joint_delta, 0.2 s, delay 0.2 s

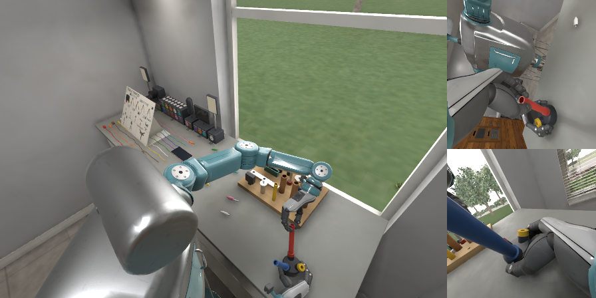R joints 55 15 -93 86 145 25 -14, 458 156 17, -3 93 -36, 100 4 0, 61, tips 15 8 124, 24 83 125, 7 84 125. L joints 77 49 -69 74 129 -104 -130, 454 242 143, 2 -48 -88, 88 43 -22, 11, tips 16 -33 124, 24 -59 125, 7 -59 125. Torso joints 275. Base. Camera 286 -167 863, -11 75 -65, 99 9 -6

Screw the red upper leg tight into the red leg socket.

R503500498503504503498485t502523498i499489499m500488498 L557455471560342402226499t499500500i499500500m500499500 T499
